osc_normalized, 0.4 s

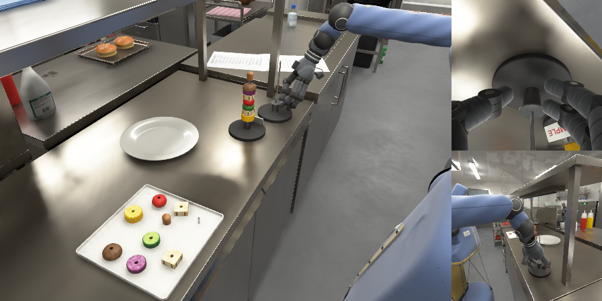R 766 -436 928, 25 37 -89, -82 57 1, 38, tips 0 -29 175, 15 32 178, -15 31 178. Base. Camera 56 542 1552, 59 -55 -59, -68 -73 1

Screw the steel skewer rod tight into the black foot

[0.080, 0.162, -0.009, 0.000, 0.000, 0.000, 0.46, 0.000, -0.040, 0.007, 0.000, 0.000, 0.000, 0.000, 0.000, 0.000, 0.000, 0.000, 0.000]
